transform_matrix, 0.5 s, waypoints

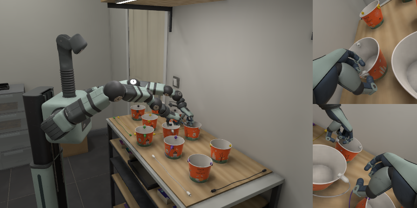R 608 94 138, 9 26 -96, 98 14 13, 14, tips 14 21 90, 14 58 91, 6 36 62, -8 34 55. L 693 232 82, -9 -18 -98, -87 50 -1, 18, tips 14 -18 90, 14 -60 91, 5 -37 60, -8 -34 53. Base. Camera 527 -1122 677, -2 95 -32, 100 3 2
right matrix: -0.173 0.981 0.089 0.608 0.955 0.144 0.260 0.094 0.242 0.130 -0.962 0.138; gripper: 0.014; thumb: 0.014 0.021 0.090; index: 0.014 0.058 0.091; middle: 0.006 0.036 0.062; ring: -0.008 0.034 0.055
left matrix: -0.490 -0.867 -0.090 0.693 -0.848 0.498 -0.184 0.232 0.204 -0.014 -0.979 0.082; gripper: 0.018; thumb: 0.014 -0.018 0.090; index: 0.014 -0.060 0.091; middle: 0.005 -0.037 0.060; ring: -0.008 -0.034 0.053
base: 0.000 0.000 0.000

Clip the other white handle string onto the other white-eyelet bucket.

right gripper: 0.013; thumb: 0.014 0.020 0.090
left matrix: -0.494 -0.864 -0.096 0.693 -0.845 0.503 -0.180 0.232 0.204 -0.007 -0.979 0.142; gripper: 0.017; middle: 0.005 -0.037 0.062; ring: -0.008 -0.034 0.056
